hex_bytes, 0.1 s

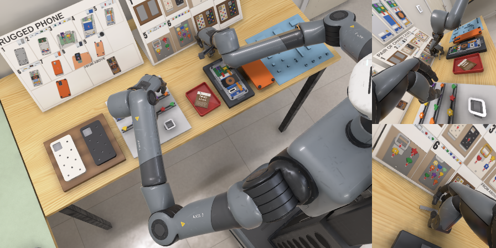R 40 1135 777, -2 100 4, -43 -4 90, 7, tips 17 30 107, 25 63 109, 6 44 75, -13 40 66. L -127 1043 532, 12 98 14, -38 17 -91, 21, tips 17 -28 123, 25 -66 125, 6 -65 125, -14 -66 121. Base. Camera 1147, -3 93 38, 100 3 0

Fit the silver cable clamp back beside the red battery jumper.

806804817800800800ECF800800800800800800800800800800800800800800800800800800C89800800800800800800800800800800800800800800800
